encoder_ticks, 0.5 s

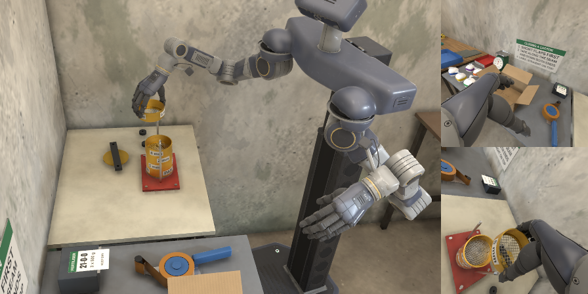R joints 75 61 -61 101 69 -83 -16, 484 -346 276, 6 -6 -100, 89 45 3, 96, tips 15 -10 123, 21 104 125, 4 101 126, -13 98 122, -27 93 108. L joints -42 -52 126 128 100 -83 32, 278 392 380, 49 -50 -71, -78 -62 -11, 96, tips 15 12 123, 21 -106 124, 4 -106 125, -13 -107 122, -28 -104 102. Torso joints 633. Base. Camera 828 1007 1132, -34 -73 -59, -92 38 7
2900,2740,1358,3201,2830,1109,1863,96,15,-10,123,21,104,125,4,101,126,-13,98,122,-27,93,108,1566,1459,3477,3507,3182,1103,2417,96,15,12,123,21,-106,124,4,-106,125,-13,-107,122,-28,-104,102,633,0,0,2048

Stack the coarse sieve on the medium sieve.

2949,2587,1228,3278,2668,1172,1897,82,15,21,127,20,90,128,6,83,125,-13,95,122,-27,93,108,1567,1460,3476,3506,3182,1103,2415,96,15,12,123,21,-106,124,4,-106,125,-13,-107,122,-28,-104,102,633,0,0,2048
